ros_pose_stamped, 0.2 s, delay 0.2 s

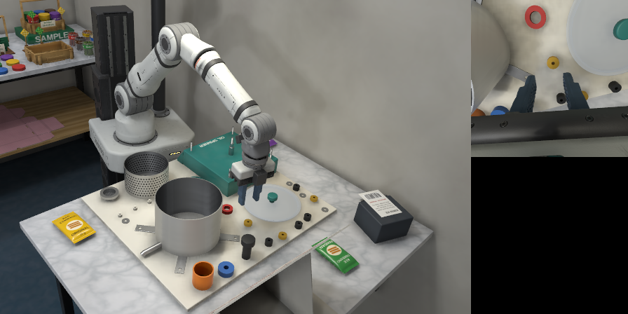R 681 110 114, -1 0 -100, 0 100 0, 37. Base. Camera 1457 -464 872, -70 46 -55, 50 86 9
pose: {position: {x: 0.6809, y: 0.1102, z: 0.1141}, orientation: {x: 0.000, y: -1.000, z: 0.000, w: 0.006}}
gripper: {position: 0.0368}
base: {forward: 0.0000, left: 0.0000, turn_left: 0.000}

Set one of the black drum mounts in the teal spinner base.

pose: {position: {x: 0.7638, y: 0.1274, z: 0.0715}, orientation: {x: -0.001, y: -1.000, z: -0.001, w: 0.003}}
